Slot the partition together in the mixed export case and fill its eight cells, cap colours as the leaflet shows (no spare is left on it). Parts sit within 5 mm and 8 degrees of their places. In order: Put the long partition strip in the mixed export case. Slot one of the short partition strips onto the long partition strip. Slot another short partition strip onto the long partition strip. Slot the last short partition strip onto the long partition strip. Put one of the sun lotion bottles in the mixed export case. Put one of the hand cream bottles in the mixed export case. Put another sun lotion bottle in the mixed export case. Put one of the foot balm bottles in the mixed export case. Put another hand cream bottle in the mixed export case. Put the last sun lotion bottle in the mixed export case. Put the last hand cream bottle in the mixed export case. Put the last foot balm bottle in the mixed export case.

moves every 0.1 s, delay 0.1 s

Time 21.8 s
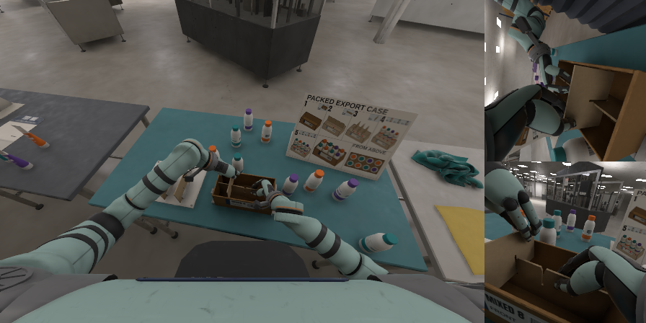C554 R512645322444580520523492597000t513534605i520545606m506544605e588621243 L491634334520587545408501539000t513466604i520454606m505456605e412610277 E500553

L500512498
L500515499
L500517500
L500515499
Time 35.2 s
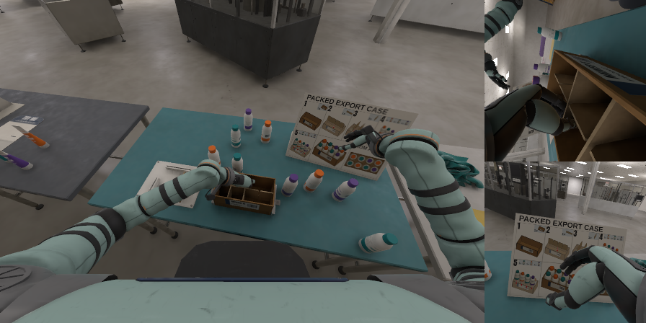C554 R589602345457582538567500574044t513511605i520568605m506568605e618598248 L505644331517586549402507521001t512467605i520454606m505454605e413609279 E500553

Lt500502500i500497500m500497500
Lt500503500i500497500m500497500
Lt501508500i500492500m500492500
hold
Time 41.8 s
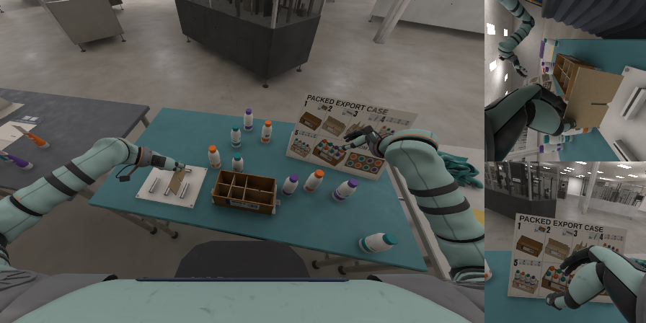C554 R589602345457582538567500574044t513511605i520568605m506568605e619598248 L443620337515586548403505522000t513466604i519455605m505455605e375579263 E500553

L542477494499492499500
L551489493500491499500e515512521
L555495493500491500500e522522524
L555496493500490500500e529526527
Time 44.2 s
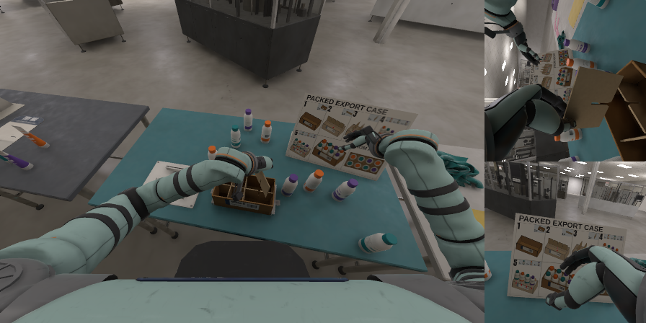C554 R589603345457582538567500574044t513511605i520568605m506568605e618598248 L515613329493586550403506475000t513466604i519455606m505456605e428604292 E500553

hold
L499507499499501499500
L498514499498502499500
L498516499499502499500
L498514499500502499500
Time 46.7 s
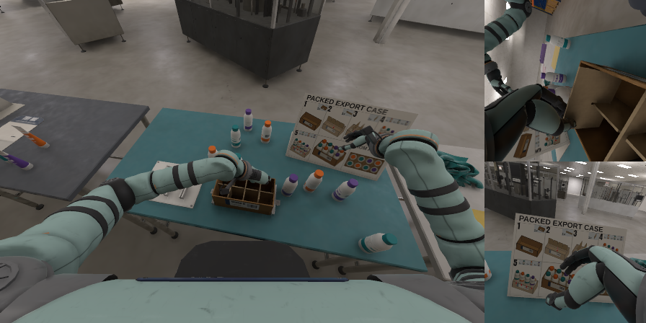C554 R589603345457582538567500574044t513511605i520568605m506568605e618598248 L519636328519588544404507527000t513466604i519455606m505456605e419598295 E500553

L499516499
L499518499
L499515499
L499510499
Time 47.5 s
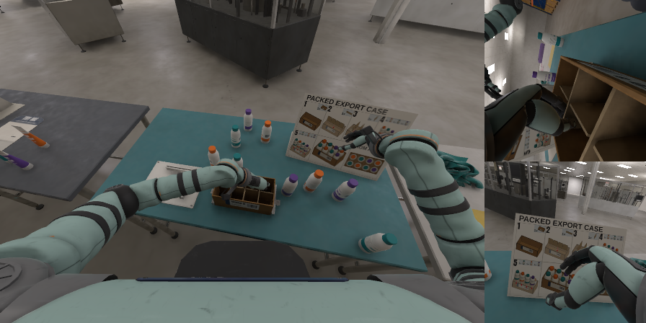C554 R589603345457582538567500574044t513511605i520568605m506568605e618598248 L519645328519588544404507527000t512467604i520455605m505455605e421601292 E500553

Lt501492497i500504498m499504498
Lt500497499i500501499m500501499
Lt500501500i500499500m500499500
Lt500501500i500499500
Lt500502500i500498500m500498500
Lt500502500i500497500m500497500
L499498499t500506500i499493500m500494500
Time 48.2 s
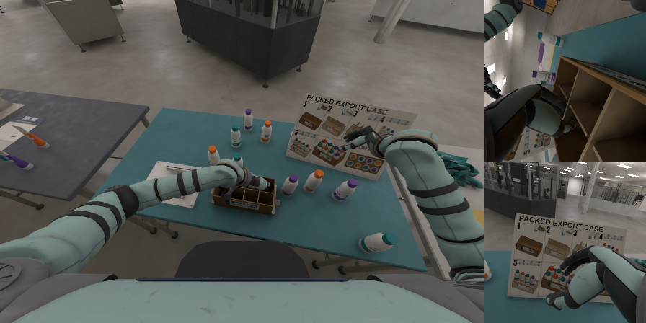C554 R589603345457582538567500574044t513511605i520568605m506568605e618598248 L519645328519588544404507527003t512469604i520453605m505453605e421601292 E500553

Lt500507500i500492500m500492500
hold
hold
hold
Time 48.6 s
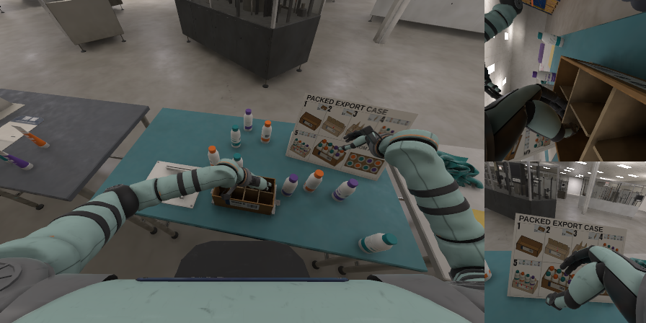C554 R589603345457582538567500574044t513511605i520568605m506568605e618598248 L519645328519588544404507527018t512475604i520445605m505445605e421601292 E500553

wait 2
Lt500501500
L499497499
L499490499
L497480500t500504500i500497500m500497500e497496503
L490469504t500509500i500491500m500491500
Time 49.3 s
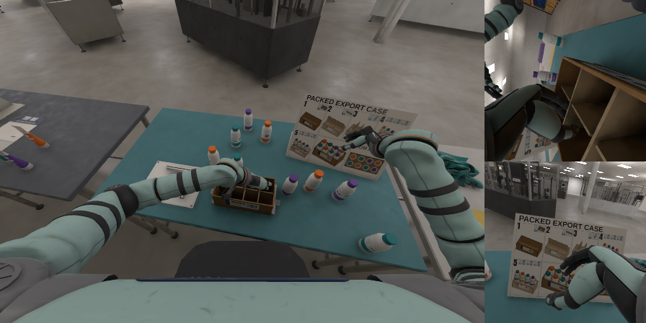C554 R589603345457582538567500574044t513511605i520568605m506568605e618598248 L519642328519588544404507527019t512476604i520445605m505445605e420600293 E500553

L482462508t501512500i500488500m500488500
L475461512500499499500
L469462515499497498500
L466463516498495497500t500503500
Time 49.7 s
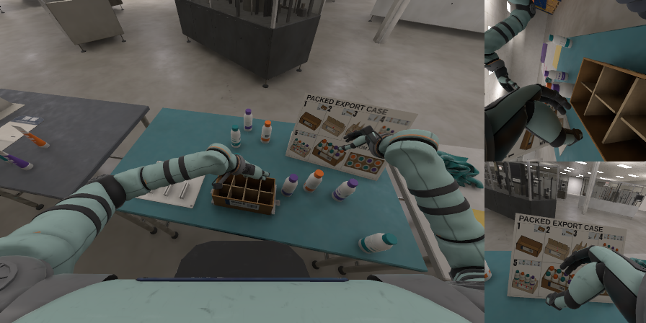C554 R589603345457582538567500574044t513511605i520568605m506568605e618598248 L510626333519587545404508525041t513487604i520434605m505434605e410590297 E500553

L466463517497493496500
L467464517495489494500
L467466517494484492500
L470474516492480489500
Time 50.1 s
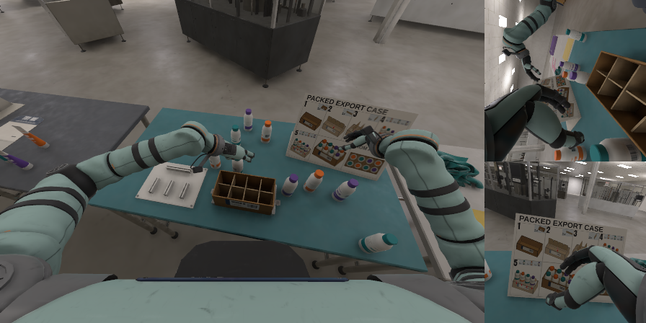C554 R589603345457582538567500574044t513511605i520568605m506568605e619598248 L496611340520589542402517511044t513489604i520433605m505433605e398581295 E500553

L474482513491477487500
L477489511490475487500e488513481
L480494509490474486500e493519480
L483498508491474486500
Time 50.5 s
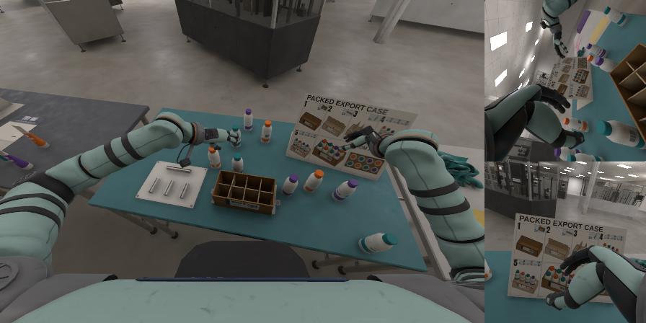C554 R589602345457582538567500574044t513511605i520568605m506568605e619598248 L485604346523590536410534473044t513489604i520433605m505433605e392584287 E500553

L485499508491475487500
L485500508490475487500
L484500507491475487500
L484499507491474487500
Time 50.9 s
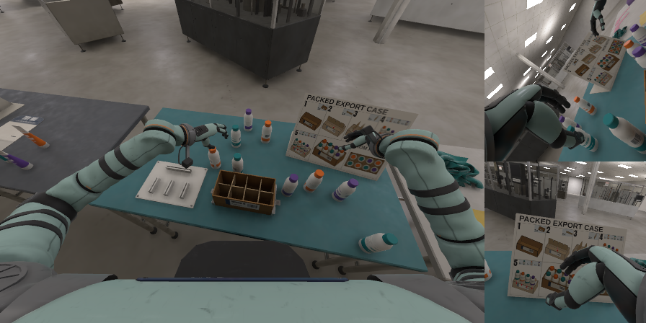C554 R589602345457582538567500574044t513511605i520568605m506568605e619598248 L478604350528590532435543437044t513489604i520433605m505433605e393593280 E500553

L485499507491474487500
L485500507491474487500
L484500507490475487500
L485500507490475487500
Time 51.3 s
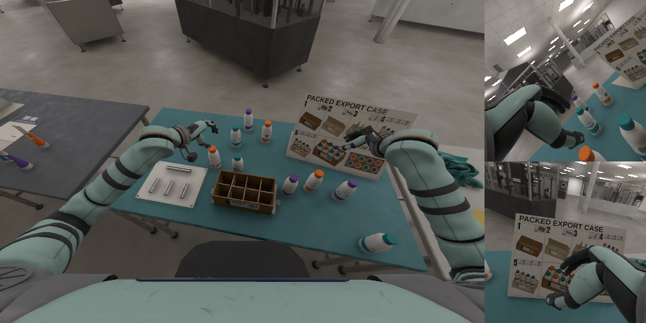C554 R589602345457582538567500574044t513511605i520568605m506568605e619598248 L473604353534589531469542415044t513489604i520433605m505433605e397601276 E500553

L485501506491474487500
L486504506491474487500
L487507506490474487500
L488512505490475487500
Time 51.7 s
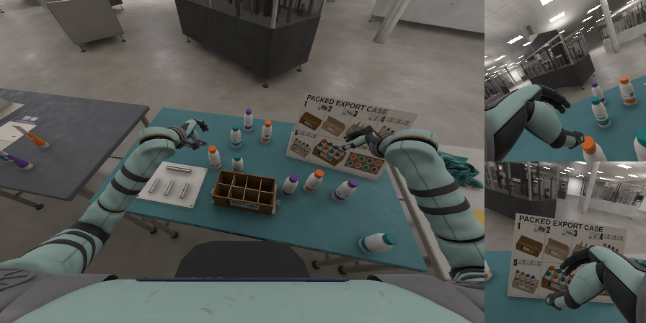C554 R589602345457582538567500574044t513511605i520568605m506568605e619598248 L465605357541586532517527405044t513489604i520433605m505433605e409611272 E500553

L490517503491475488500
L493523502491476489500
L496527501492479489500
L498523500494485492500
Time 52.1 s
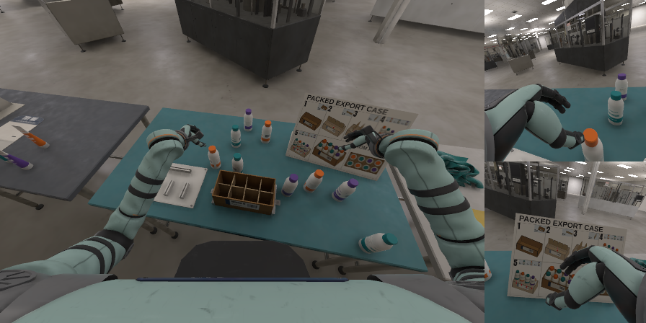C554 R589602345457582538567500574044t513511605i520568605m506568605e618598248 L461613359545582536553508416044t513489604i520433605m505433605e421618268 E500553

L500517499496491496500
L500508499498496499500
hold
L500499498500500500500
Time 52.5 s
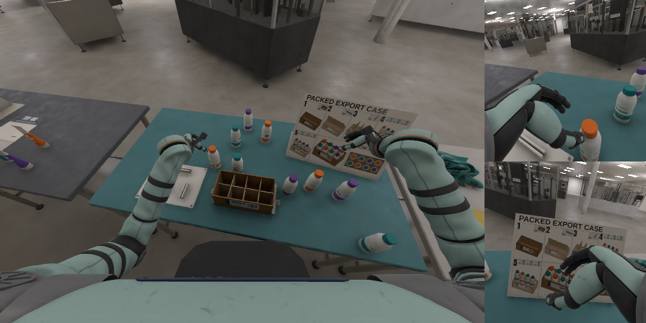C554 R589602345457582538567500574044t513511605i520568605m506568605e618598248 L461620359545581537563500422044t513489604i520433605m505433605e425619266 E500553

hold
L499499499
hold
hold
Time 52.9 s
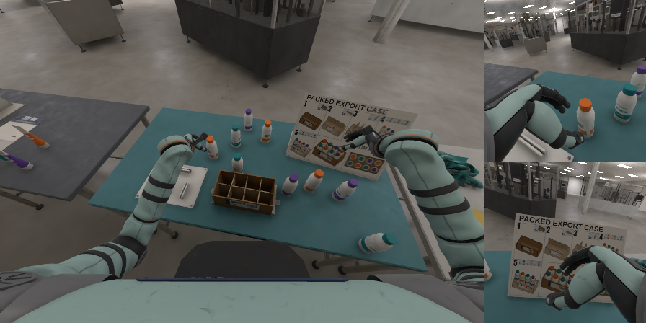C554 R589602345457582538567500574044t513511605i520568605m506568605e618598248 L461620359545581537563500422044t513489604i520433605m505433605e425619266 E500553

hold
L497498505
L495498513
L493498522
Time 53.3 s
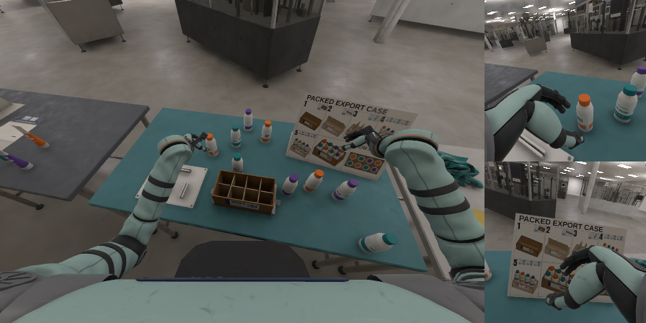C554 R589602345457582538567500574044t513511605i520568605m506568605e618598248 L461620360545581537563500422044t513489604i520433605m505433605e425619267 E500553

L491498528
L490498529
L490498526e494487519
L492497518e495490514
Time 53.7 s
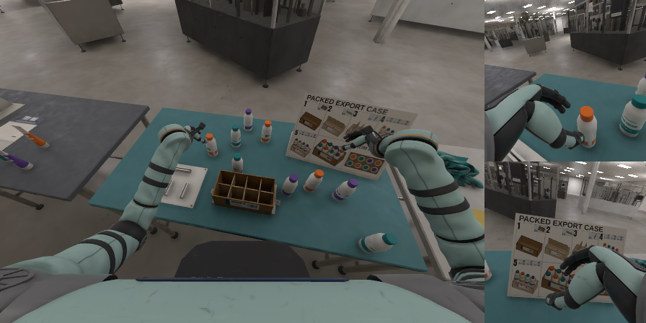C554 R589603345457582538567500574044t513511605i520568605m506568605e618598248 L457620373545581536563500422044t513489604i520433605m505433605e423613277 E500553

L495497511e498494509
Le499497505
L499498500
L499499499
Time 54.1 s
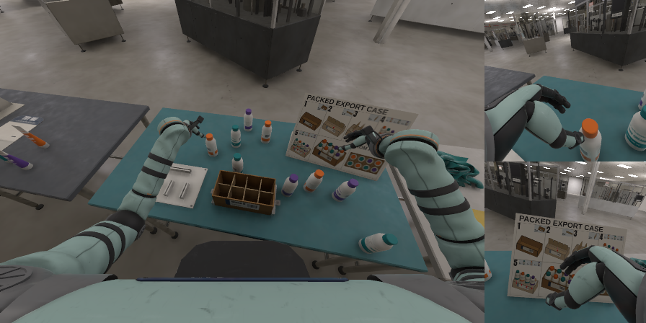C554 R589603345457582538567500574044t513511605i520568605m506568605e618598248 L456620378545581537563500422044t513489604i520433605m505433605e423612280 E500553

hold
L500500500
L503506502
L507513505
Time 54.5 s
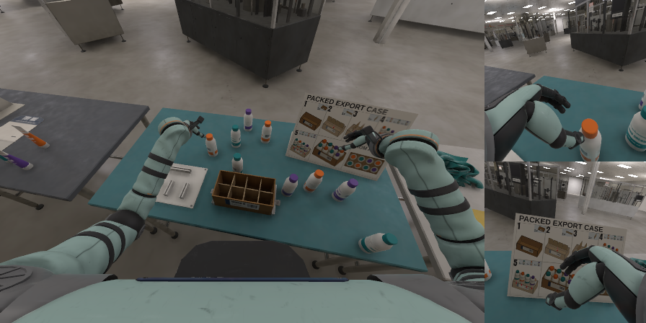C554 R589603345457582538567500574044t513511605i520568605m506568605e618598248 L457621379545581537563500422044t513489604i520433605m505433605e423612280 E500553

L510518507
L511519508t500496500i500503500m500502500
L510517507t500494500i500505500m500505500
L507513506
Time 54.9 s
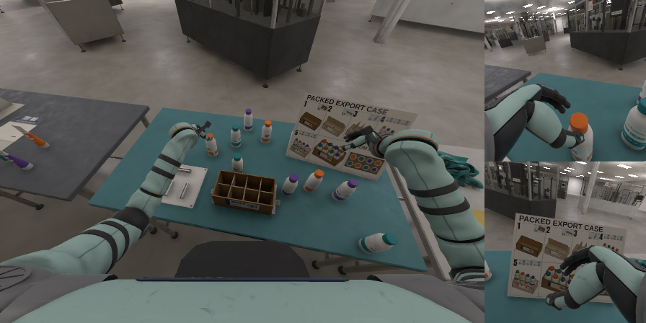C554 R589603345457582538567500574044t513511605i520568605m506568605e618598248 L461630382545581537563500422039t513487604i520435605m505434605e426612281 E500553

L503506503t500495500i500505500m500504500
Lt500496500i500505500m500504500
Li500505500m500504500
Lt500496500i500505500m500504500
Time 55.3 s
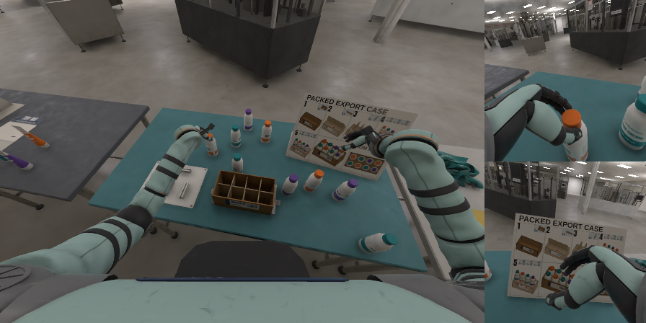C554 R589603345457582538567500574044t513511605i520568605m506568605e618598248 L462632383545581537563500422029t513482604i520441605m505440605e427611282 E500553

Lt500501500i500505500m500504500
Li501500500m500504500
Li500499500m500504501
Lm500504501
Lt500494499i499504499m500501499
Lt500490499i499506499m500502498
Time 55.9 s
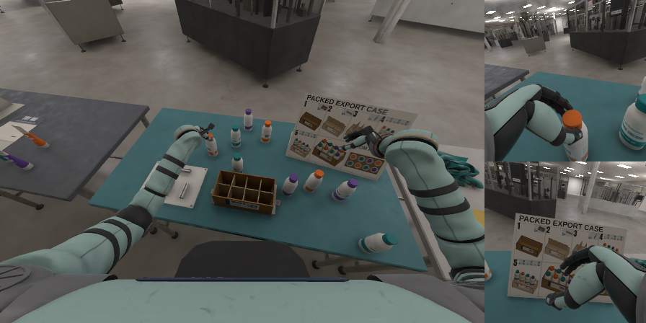C554 R589603345457582538567500574044t513511605i520568605m506568605e618598248 L462632383545581537563500422027t513483604i520443605m505444606e427611282 E500553

Lt500492499m500501498
Lt501492499m500503499
Lt501491499i500505499m500504499
Lt501490498i500506499
hold
L499497499
L499489499500502500500
L499478499500505500500
